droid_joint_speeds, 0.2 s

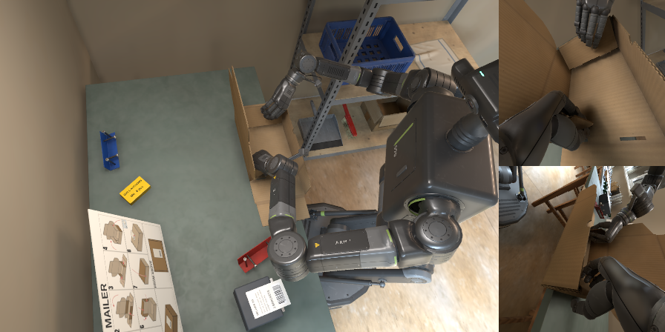R joints 9 43 -5 99 80 -69 -102, 448 -294 858, 57 5 -82, -11 99 -2, 43, tips 15 21 125, 21 81 125, 4 78 125, -13 71 122, -28 73 109. L joints 69 19 -102 97 41 -48 55, 411 -55 816, -7 -1 -100, -74 67 5, 0, tips 14 -32 123, 20 -44 123, 5 -45 123, -12 -46 120, -27 -48 109. Torso joints 342. Base. Camera 429 549 1960, 3 -47 -88, -97 -23 9

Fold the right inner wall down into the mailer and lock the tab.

[0.49, -0.05, -0.48, -0.24, -0.30, -0.26, -0.24, 0.58, 0.000, 0.012, 0.000, 0.000, 0.000, 0.000, -0.001, 0.005, 0.005, -0.003, 0.014, 0.000, 0.000, -0.018, 0.000, 0.00, 0.00, 0.00, 0.00, 0.00, 0.00, 0.00, 1.00, 0.000, 0.000, 0.000, 0.000, 0.000, 0.000, 0.000, 0.000, 0.000, 0.000, 0.000, 0.000, 0.000, 0.000, 0.000, 0.000, 0.000, 0.000, 0.00]
